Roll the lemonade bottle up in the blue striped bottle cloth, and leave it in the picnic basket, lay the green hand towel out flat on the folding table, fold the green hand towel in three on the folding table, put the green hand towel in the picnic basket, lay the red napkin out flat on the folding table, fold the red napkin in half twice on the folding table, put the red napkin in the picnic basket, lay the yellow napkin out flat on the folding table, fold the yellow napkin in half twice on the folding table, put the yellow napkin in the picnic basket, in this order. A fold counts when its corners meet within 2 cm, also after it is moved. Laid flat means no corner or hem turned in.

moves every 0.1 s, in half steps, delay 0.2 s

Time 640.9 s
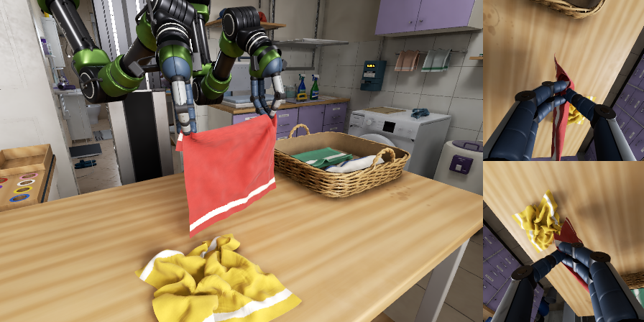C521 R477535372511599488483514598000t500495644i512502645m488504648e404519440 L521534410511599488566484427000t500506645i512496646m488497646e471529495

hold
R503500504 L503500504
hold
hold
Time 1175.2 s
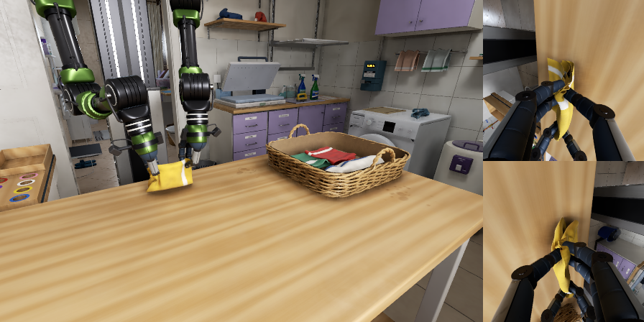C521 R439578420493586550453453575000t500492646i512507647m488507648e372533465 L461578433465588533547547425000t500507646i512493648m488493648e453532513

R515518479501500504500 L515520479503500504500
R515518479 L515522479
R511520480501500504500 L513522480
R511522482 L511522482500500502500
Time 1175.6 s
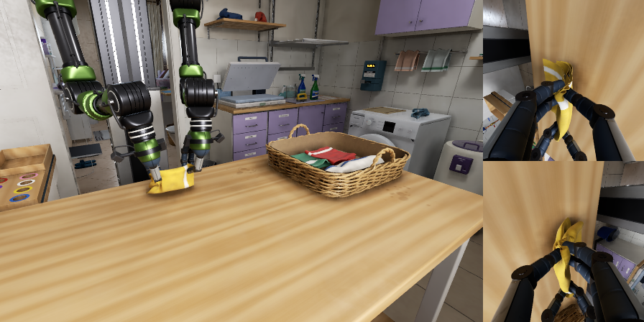C521 R442581416491586551454451574000t500492646i512506647m488507648e376531461 L463581430463586535546549426000t500507646i512493648m488493648e454530508

R511522482 L512522484
R510524484 L512522484
R510522484 L510524486
R508522487 L508522487
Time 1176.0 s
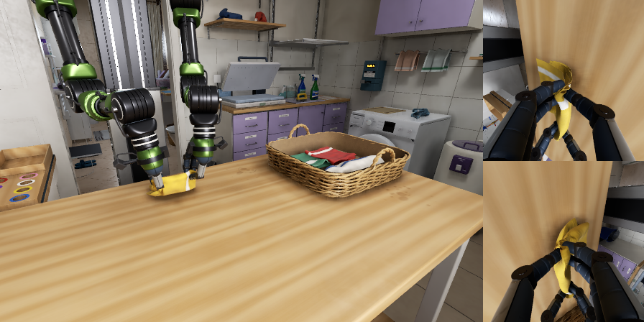C521 R444585413490585552454450574000t500492646i512506647m488507648e379529458 L465585427462586535546550427000t500507646i512493648m488493648e456529504

R506522489 L507522491
R505522491 L507522493
R503520493 L505520493
R503520495 L505520495
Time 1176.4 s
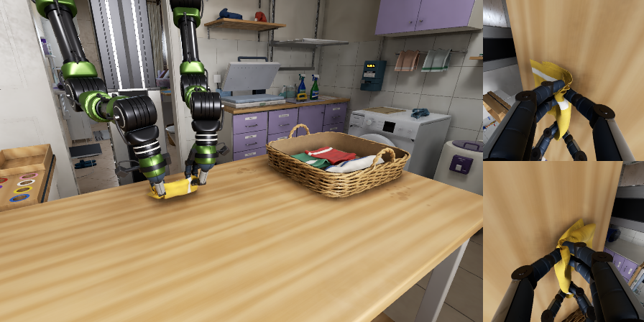C521 R445589411490585552454450574000t500492646i512506647m488507648e381528456 L467589424462586535546550426000t500507646i512493648m488493648e457527502

R502518498 L503518495
hold
R500506500 L500506500
hold
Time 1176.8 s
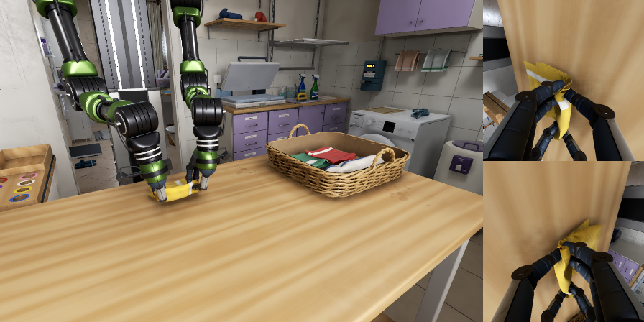C521 R446592410490585551454450574000t500492646i512506647m488507648e382527455 L467592423462586535546550427000t500507646i512493648m488493648e458526500

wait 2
Rt500515493i500490495m500487494 Lt500486493i500512494m500512494
R498496500t500501497i500502498m500501497 Lt500500497i500499497m500499497
R498496500500500498500t500485499i500516499m500516498 L500496502t500516499i500484498m500484499
R498494500t500479500i500521500m500521499 Lt500522500i500479499m500480499
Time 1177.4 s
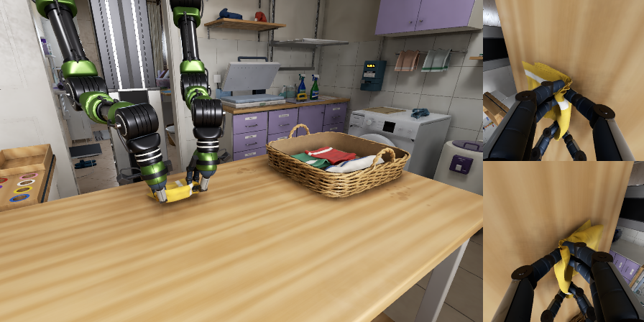C521 R446593409490585551454450574000t500492646i512507647m488507648e382527455 L467592423462586535546550426000t500507646i512493648m488493648e458526500

Rt500479501i500520501m500520500 L500494502498500498500t500521501i500480500m500480500
R500496502t500489500i500511500m500511500 Lt500511500i500489500m500489500
R500496502i500504500 L498496502m500496500
Rm500501500 L498496500
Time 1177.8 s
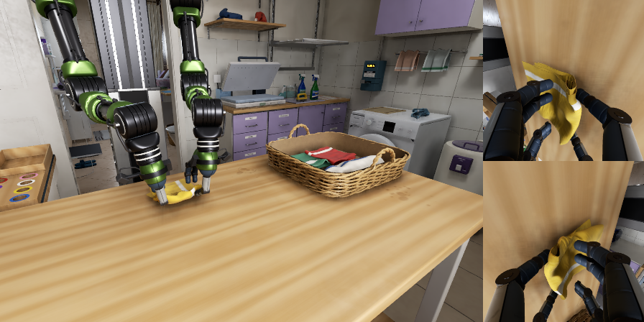C521 R446592409491585551454451574037t500472646i512526647m488526647e382527455 L468592423462586535546550426036t500528645i512474646m488474646e458526500

R500496502498500500500 L498496500
Rt500501500
R498496502 L500496500
R498496502 L500494502
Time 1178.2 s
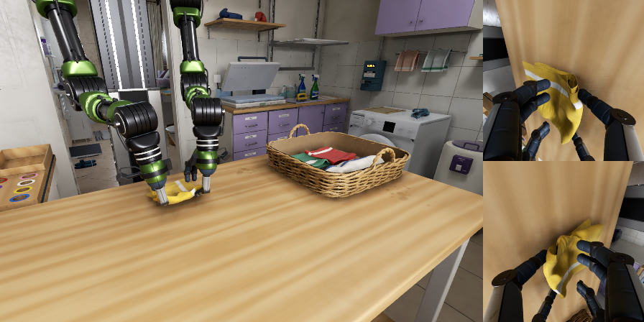C521 R446592409491586551454451574040t500470645i512528647m488528647e382527455 L468592423463586534546549426040t500529645i512472646m488472646e458526500

R498496502500500498500 L500494502498500500500
R500496500 L500496502498500498500
R503496495498500498500 L501496496496500499500
R507496491495500497500 L505496491495500497500
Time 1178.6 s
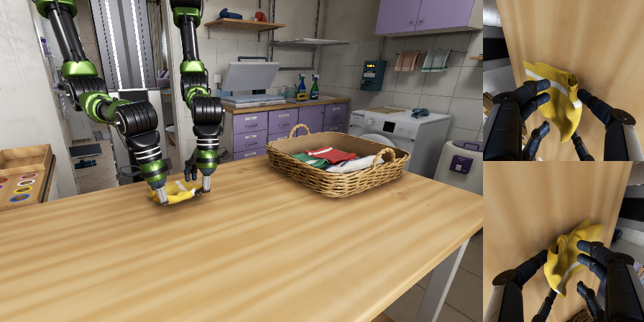C521 R446591409491586551454451574040t500471645i512528647m488528647e381528455 L468591423463586534546549426040t500529645i512472646m488472646e458526500

R508496487493500497500 L508498487493500497500
R510498484493500495500 L510498484493500495500
R509498482493500495500 L512498484493500495500
R510498484493500495500 L512498484493500495500
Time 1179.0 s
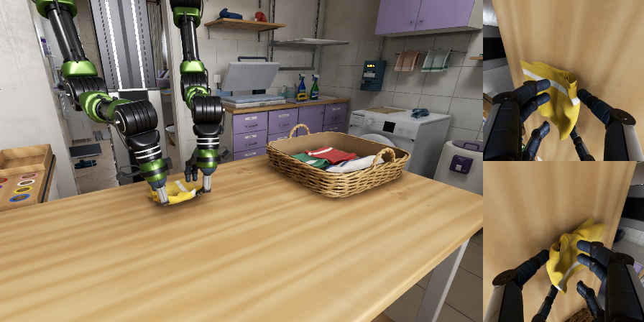C521 R447591408492587549453454575040t500471645i512528647m488528647e382527455 L469591421464588532547546425040t500529645i512472646m488472646e458526500

R510498484493500495500 L510498484493500495500
R510496484491500495500 L510498486493500495500
R507486491487500492500 L507488491487500492500
R502476498482500489500 L502476498482500489500
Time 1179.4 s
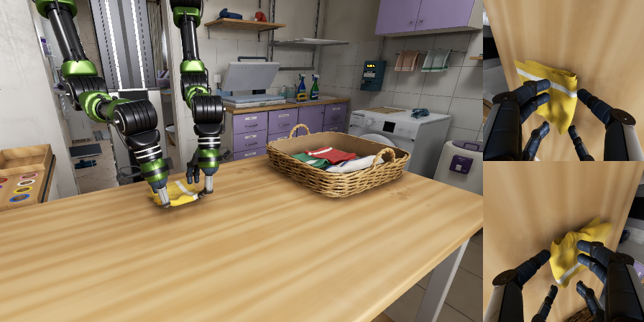C521 R449591405494589546452458577040t500471645i512528647m488528647e382527454 L471591418466590528548542423040t500529645i512472646m488472646e458526499

R498466502477500486500 L498466502477500486500
R497462507475500486500 L495460505475500486500
R497460507475500484500 L495460507475500484500
R497464507475500486500 L497464507475500486500
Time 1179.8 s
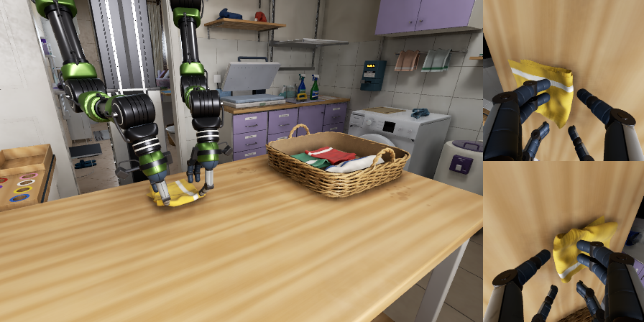C521 R449588403500593537450468580040t500471645i512528647m488528647e379529457 L471588417472594520550532419040t500529645i512472646m488472646e456528503

R499474504482500489500 L499474504482500489500
L498484502
hold
hold
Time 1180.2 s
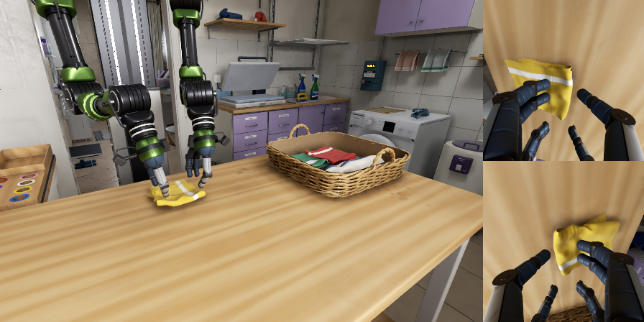C521 R449583404507597525448482583040t500471645i512528647m488528647e374532463 L471583417479597508552518416040t500529645i512472646m488472646e454531511

R498498500
hold
hold
hold
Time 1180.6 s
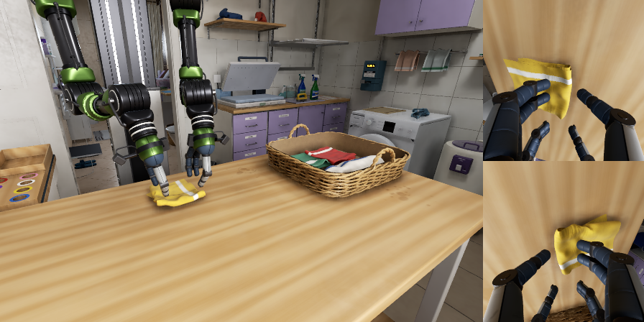C521 R449582404507597524448483584040t500471645i512528647m488528647e373532464 L471582417479598507552517416040t500529645i512472646m488472646e453532512

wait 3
R485488519491500495500t500491500i500508500m500508500 L487488520491500495500t500509500i500491500m500491500
R470478537480500491500t500490500i500510500m500510500 L476480540482500489500t500510500i500490500m500490500
R456474554472500488500t500491500 L467474558475500484500
R451472561467500487500 L464472565471500483500
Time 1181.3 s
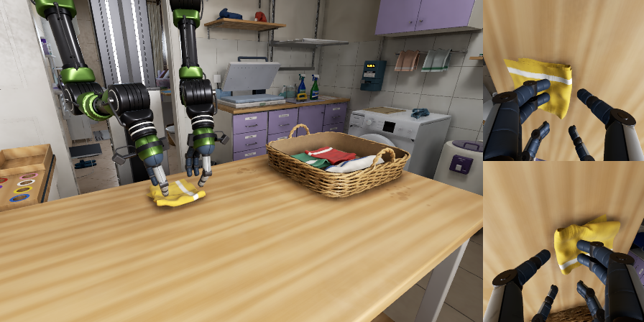C521 R449582404508597524448484584042t500470645i512529647m488529647e373533465 L471582417480598506552516416043t500531645i512471646m488471646e453532513

R451476561467500487500 L466474564470500481500
R455482558467500485500 L467482560471500483500
R460490555469500485500 L468488554471500483500
R462496553471500486500 L470494552473500484500
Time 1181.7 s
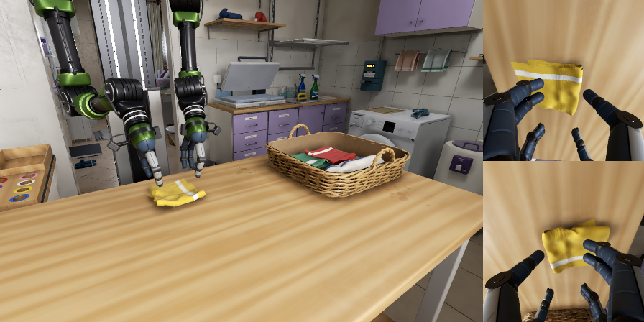C521 R442578412514599508447501585059t500461645i512538647m488538647e360536478 L466578426489599492553499415059t500539645i512462646m488463646e448536530

R464500553473500486500 L470498550473500484500
R464504555475500486500 L470502550475500486500
R466508554477500486500 L469508548477502486500
R466512552477500486500 L471514545477500486500
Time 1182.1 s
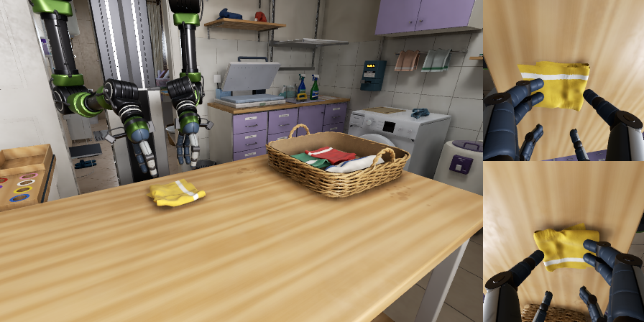C521 R436577420522597491448519584059t500461645i512538647m488538647e345536489 L462577434498597477552481417060t500539645i512462646m488462646e446537547

R470518550477500486500 L473522543477500486500
R470524550477500486500 L474526541477500486500
R472530549478500487500 L474530539478500487500
R473534545480498487500 L476532536480502487500
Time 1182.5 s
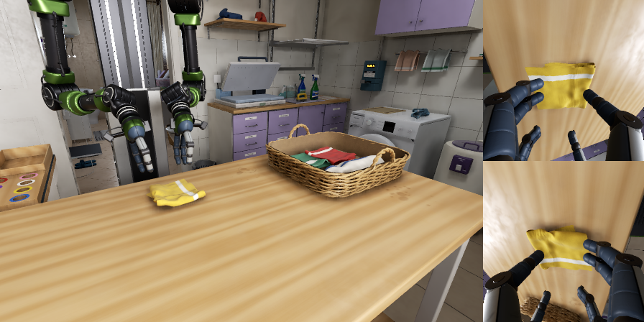C521 R431579428529593479451533580059t500461645i512538647m488538647e331534495 L457579441506593465550467420060t500539645i512462646m488462646e447535561

R481526534484498490500 L482526525484502490500
hold
hold
hold
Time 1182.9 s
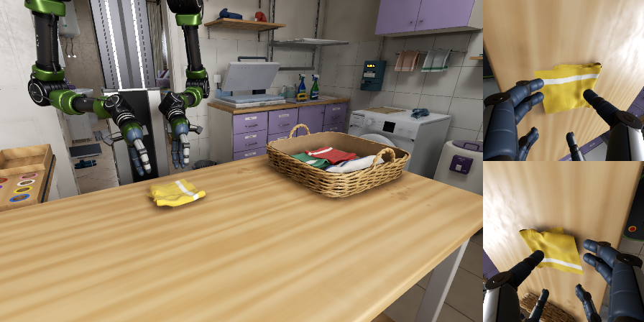C521 R427583434535588469453545576059t500461645i512538647m488538647e320530496 L454583446512588455547455424060t500539645i512462646m488462646e450532570

hold
hold
hold
hold
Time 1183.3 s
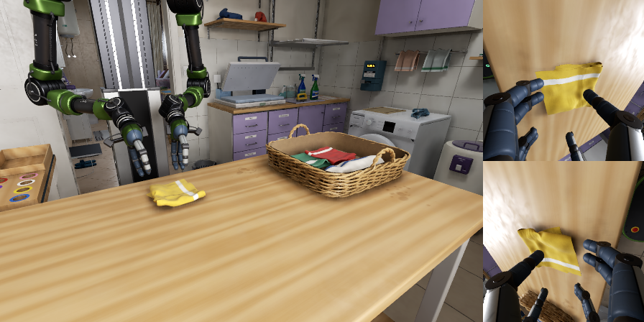C521 R427584435536587468453547575059t500461645i512538647m488538647e319530496 L453584447513587453546453425060t500539645i512462646m488462646e451532571

L498506498
L497516494
L496524490
L496526488
L496528490
L496526490
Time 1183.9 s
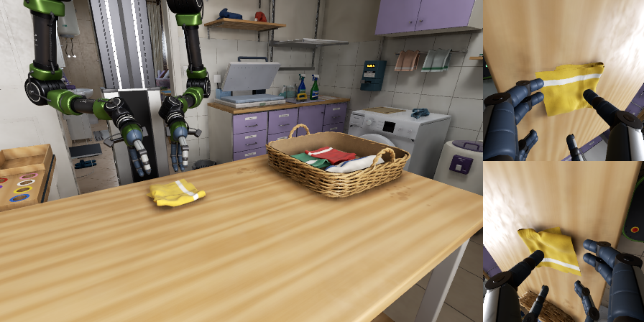C521 R427584435536587468453547575059t500461645i512538647m488538647e319530496 L453586446513587453546453425060t500539645i512462646m488462646e451532570

L497524492
L497518496
L500514500
L500510502
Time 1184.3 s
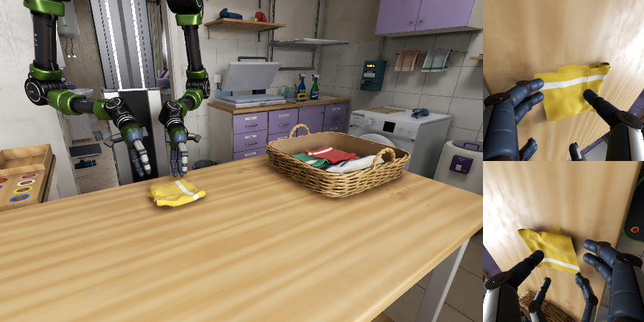C521 R427584435536587468453547575059t500461645i512538647m488538647e319530496 L452590444513587453546453425060t500539645i512462646m488462646e450533567

L500508502
hold
hold
hold
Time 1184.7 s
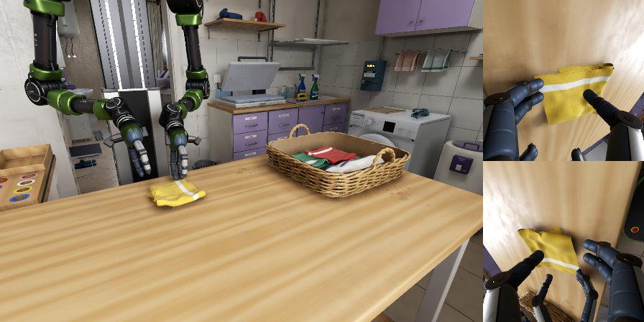C521 R427584435536587468453547575059t500461645i512538647m488538647e319530496 L452592444513587453546453425060t500539645i512462646m488462646e450533567

L500500500
hold
hold
hold
hold
L500500500
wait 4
L500502500
hold
hold
Li500499501
hold
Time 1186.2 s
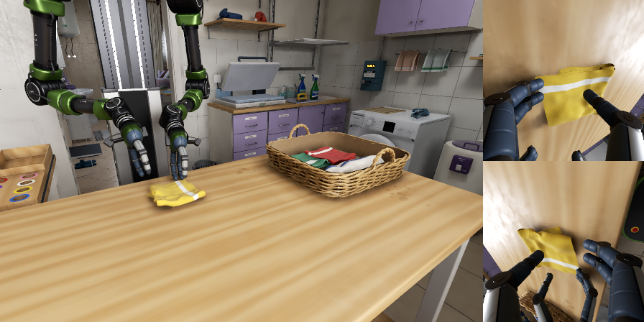C521 R427584435536587468453547575059t500461645i512538647m488538647e319530496 L453593444513587453546453425059t500539645i512463646m488462646e450533566

hold
Li500498501
hold
Li500497500
L503502495
L507500491i500496500
L508500488
L510500488
L510502488i500497501
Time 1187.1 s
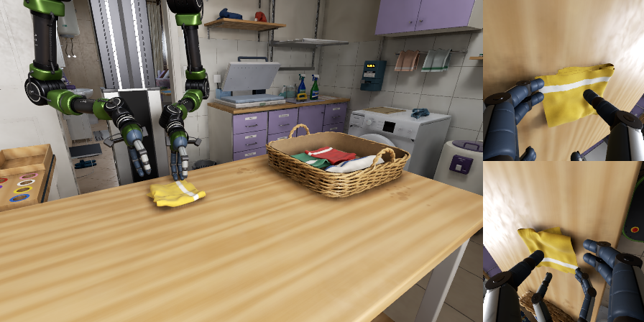C521 R427584435536587468453547575059t500461645i512538647m488538647e319530496 L453593443513587453546453425060t500539645i512462646m488462646e450534566

L510502488
L511502490
L511502490
L511502490
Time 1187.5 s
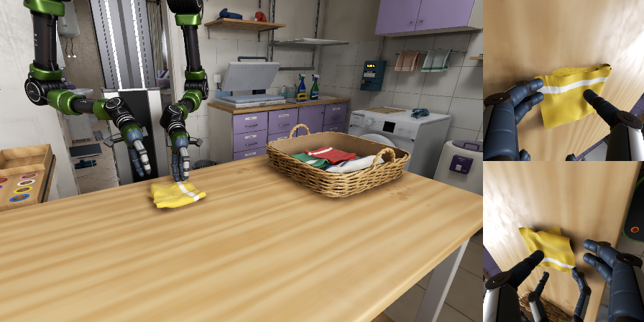C521 R427584435536587468453547575059t500461645i512538647m488538647e319530496 L454593441513587453546453425060t500539645i512462647m488462646e449534564

L510502488
L510502488
L510502488
L510500488
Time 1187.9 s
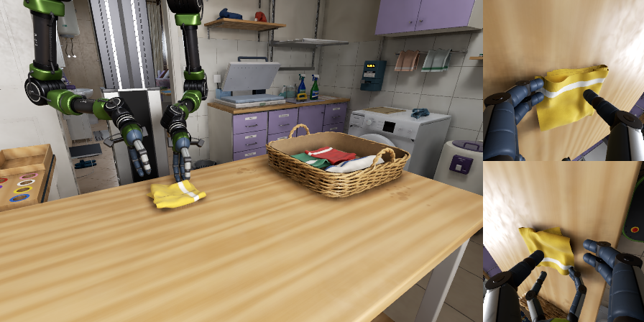C521 R427584435536587468453547575059t500461645i512538647m488538647e319530496 L456593440513588453546453425060t500539645i512462647m488462646e448534563

L511500490
L507502493
hold
Li500499500
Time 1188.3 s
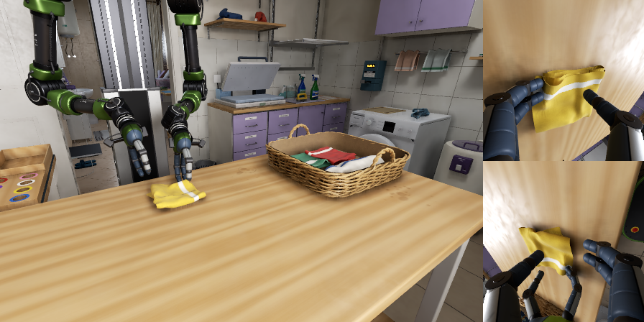C521 R427584435536587468453547575059t500461645i512538647m488538647e319530496 L457593438513588453546453425060t500539645i512461647m488462646e448535561

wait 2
L499502504
L495502507
L492502512
L488500516
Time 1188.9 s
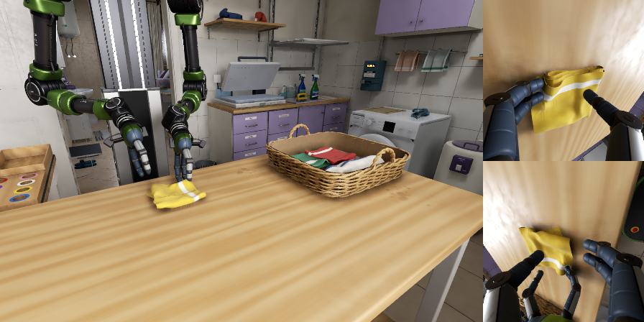C521 R427584435536587468453547575059t500461645i512538647m488538647e319530496 L458593438513587453546453425060t500539645i512462647m488462646e447535561

L488500516
L488502516
L488502516i500496501
L488500516
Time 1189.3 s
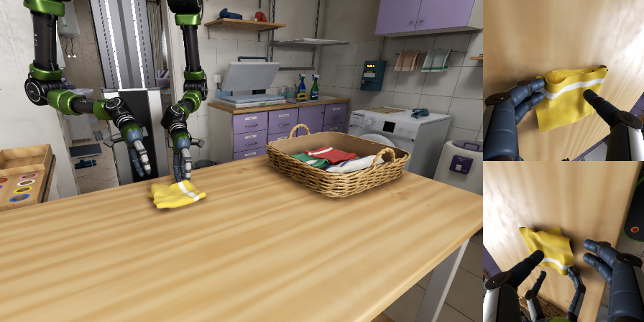C521 R427584435536587468453547575059t500461645i512538647m488538647e319530496 L456593440513587453546453425059t500539645i512463646m488462646e448534563

L488500516
L488502516
L488502516i500495500
L488502516
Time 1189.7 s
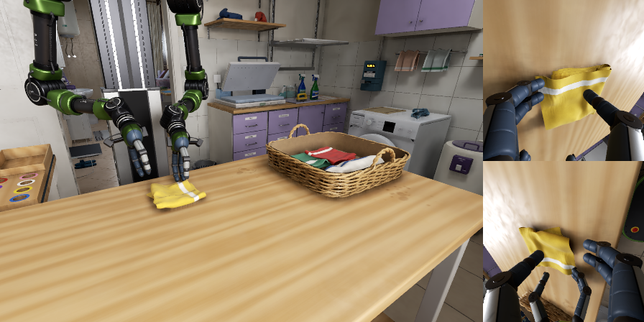C521 R427584435536587468453547575059t500461645i512538647m488538647e319530496 L454593442513587453546453425059t500539645i512463647m488462646e449534565

L490502514
Li500494500
hold
hold
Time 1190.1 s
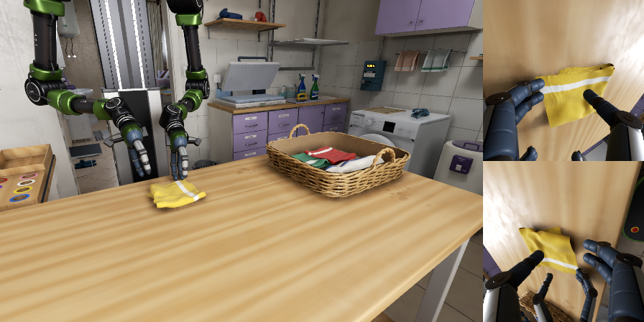C521 R427584435536587468453547575059t500461645i512538647m488538647e319530496 L453593444513587453546453425059t500539645i512463646m488462646e450533566

Li500494501
hold
Li500493501
L500498502
L500490502
L500482502
L502474500
L502474500i500501500
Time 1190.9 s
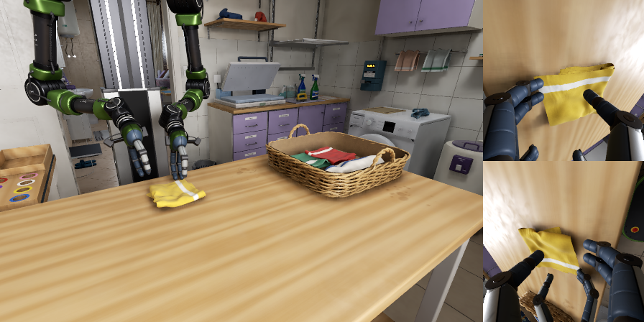C521 R427584435536587468453547575059t500461645i512538647m488538647e319530496 L452593444513587453546453425060t500539645i512461647m488462646e450533567

Li500504499
Li500505499
hold
Li500502500
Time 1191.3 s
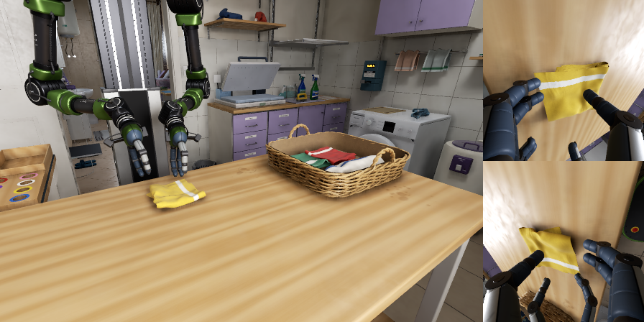C521 R427584435536587468453547575059t500461645i512538647m488538647e319530496 L453589444513587453546453425062t500539645i512458647m488462646e450533568

hold
hold
R504500497511500506500t500491500i500508500m500508500 L497494505510500509500t500508500i500492500m500491500
R509498494524500510500i500509500m500509500 L496488511521500515500t500509500i500491500
R515498493533500515500t500492500 L496486513530500521500m500492500
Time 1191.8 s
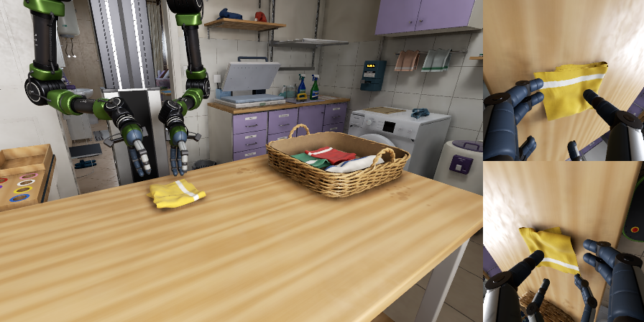C521 R427584435536587468453547575060t500461645i512538647m488538647e319530496 L453589444513587453546453425060t500539645i512462646m488462646e450533568

R517498493537498516500 L496488515534500523500
R517500493537498518500 L496490513534500523500
R515500493537498518500 L495492509534502523500
R513500492537498518500 L497494507535502525500
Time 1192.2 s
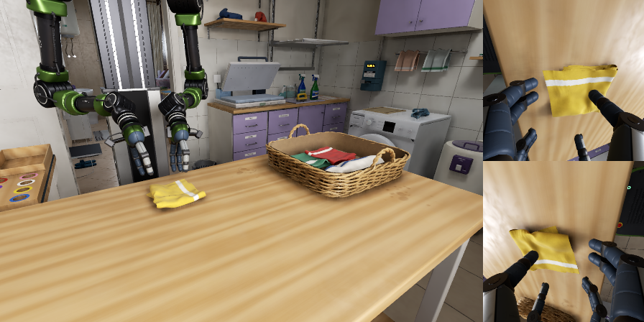C521 R429584434529594483450530582077t500452645i512546647m488546647e325532496 L452587447503594467551470419077t500548645i512453646m488454646e448534566

R511502492539498518500 L499496504535502525500
R509508490538498520500 L500502500536502524500
R509514490538498520500 L502510498536502522500
R507526491536498520500 L503522493536500522500
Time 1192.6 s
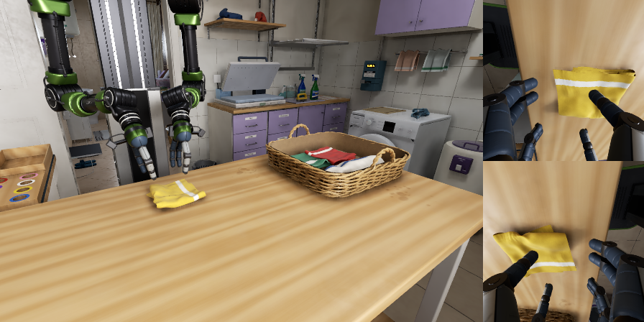C521 R431585433520598503448508585077t500452645i512547647m488546647e336535493 L451587448491598485553492415078t500548645i512453646m488453646e446535559

R507532491534500521500 L503530493534500521500
R503532495525500516500 L501530496525500516500
R502526498516500510500 L500524500516500510500
R500518500 L500516502
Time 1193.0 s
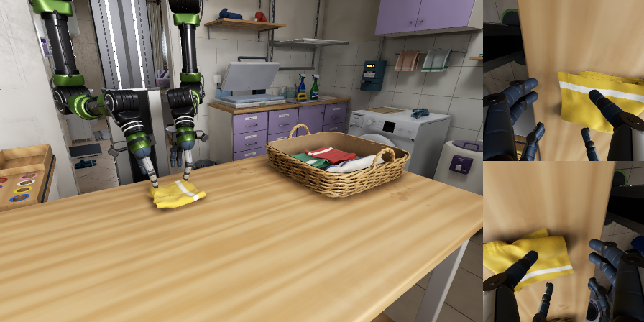C521 R432589432508597522448485584077t500452645i512547647m488547647e348537487 L452590447478598504552515416078t500548645i512453646m488453646e446537547

R498514502 L501512504
R498512502 L498510502
R498512502 L498512500
R498512500 L500512500
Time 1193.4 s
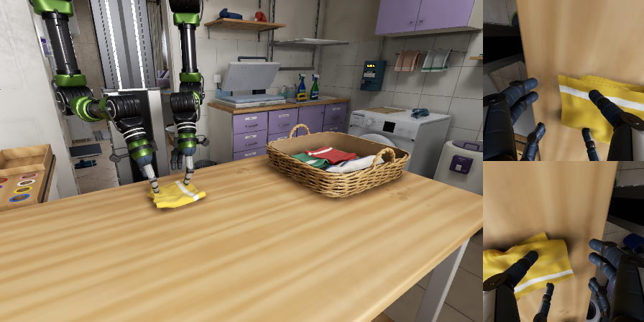C521 R432592432506596527448479583077t500452645i512547647m488547647e351537484 L452593447476597509551521417078t500548645i512453646m488453646e446537543

R500510500 L500510500
R500508500
L498506502
Lt500502501
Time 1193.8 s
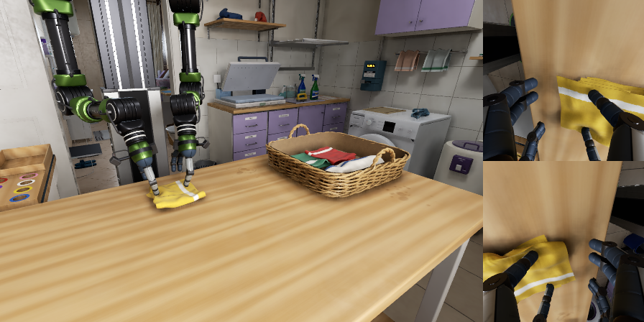C521 R432594432506596527448479583077t500452645i512547647m488547647e351537484 L452595447476597509552520417077t500547645i512453646m488453646e446537543

hold
hold
R493502509 L494504511t500503501
R489502518 L489504518
R484502527 L486506525t500504500
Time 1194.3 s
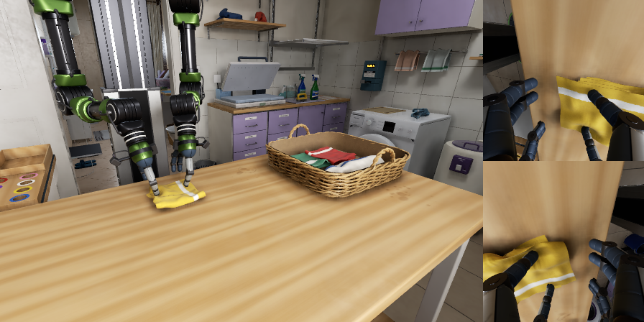C521 R432595432506596527448480583077t500452645i512547647m488547647e351537484 L452595447476597508552520417076t500546645i512453646m488453646e446537543

R479502532500500500500 L483506529500500500500t500502500
R478504536498500498500 L481508532498500500500
R478506538493500497500 L481508534496500499500t500498500
R476508538489500494500 L479512534493500495500t500497500
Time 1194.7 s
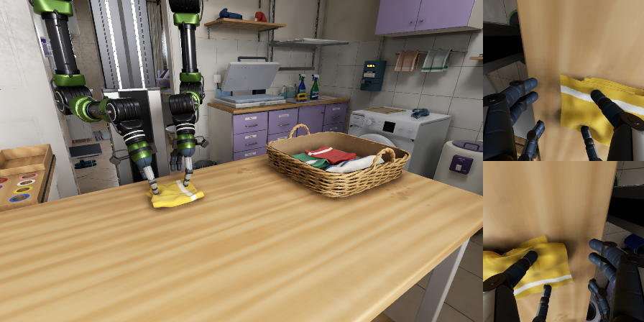C521 R430595434506596527448480583078t500451645i512547647m488547647e349537486 L450595449477597507552519417082t500552645i512453646m488453646e446537546

R476510538484500490500 L480514536488500492500t500496500
R476512538480500487500 L479514534482500489500t500496500
R478514536477500486500 L481516534477500486500t500495501
R479514532475500486500t500502501 L483516531475500484500
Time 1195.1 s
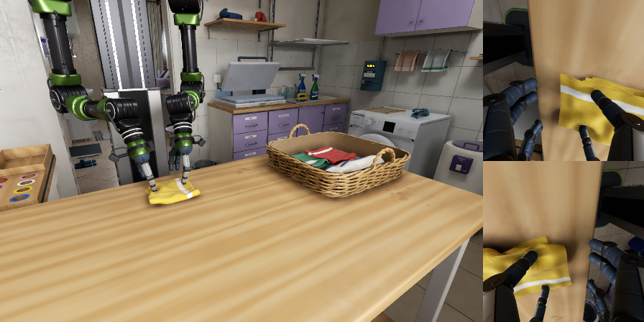C521 R427595440509597521448487584078t500451645i512547647m488547647e341536491 L448595453479598503552513416081t500551645i512453646m488453646e446536553

R482514527475500484500 L484518527475500484500t500496501
R486516523475500484500 L486518525475500484500
R487516520475500484500 L487518520475500484500t500496500
R489516518473500484500 L489518518475500484500
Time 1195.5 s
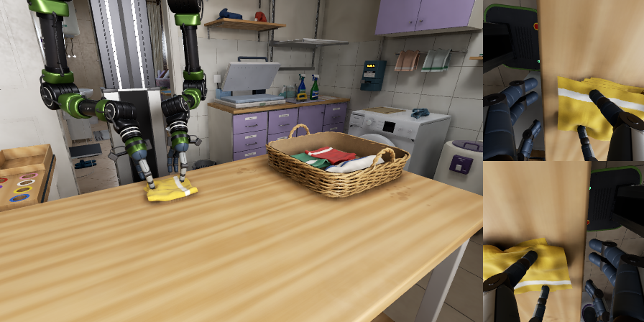C521 R424597444517598508447502585078t500451646i512547647m488547647e330533496 L445597458488599489553497415079t500549646i512453646m488453646e447534564

R491516518473500484500t500503500 L491518518475502484500
R490516516473500482500 L490518516475502484500
R492516513473498482500 L490518516473502484500
R492516513473498482500 L492518513473500486500
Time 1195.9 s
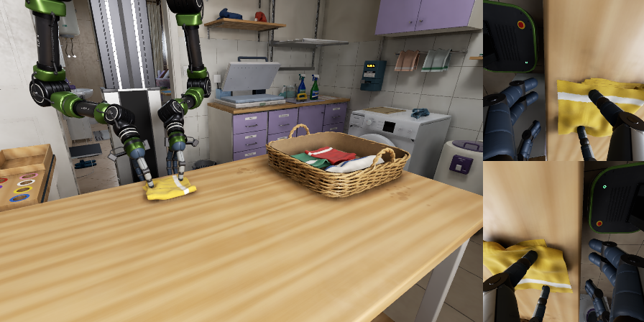C521 R422599446526596494449519584078t500451646i512547647m488547647e321531496 L444600460497597475552480417077t500548645i512453646m488453646e452532571

R494516513473498484500 L492518512473500486500
R496516511475498484500 L494518511473500484500
R495516509475500482500t500502500 L494518511475500484500
R495516509475500482500 L493516509473502484500
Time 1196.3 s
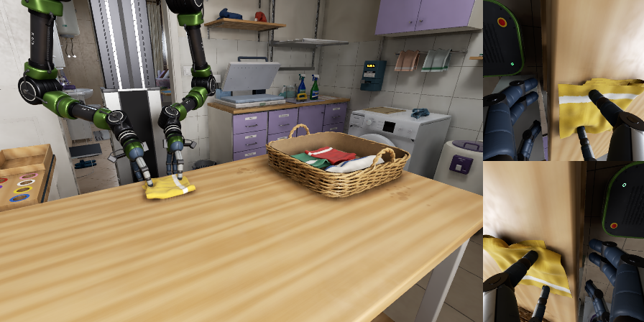C521 R421602448534592480451536579078t500452646i512547647m488547647e315528493 L443602461505592461550464421078t500548645i512453646m488453646e457530574

R495516509473500482500 L495516509473502484500
R495516509473498482500 L495516509473502484500
R495514509473498482500t500503499 L495516509473500484500
R495514509473498482500t500504499 L495516507473500484500t500496501
